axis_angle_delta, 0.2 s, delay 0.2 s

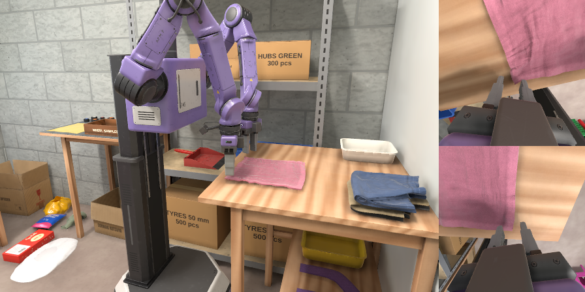R 326 -129 44, 0 0 -100, 25 -97 0, 36. L 329 118 45, 0 0 -100, -45 -89 0, 36. Base. Camera 618 -1017 393, -33 90 -28, 94 34 -1

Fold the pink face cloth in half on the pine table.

right position: 0.1 0.2 1.6; rotation: 0.00 0.00 1.00 20.5
left position: -0.1 -0.1 1.5; rotation: 0.00 0.00 -1.00 16.8
base: 0.0 0.0 0.0
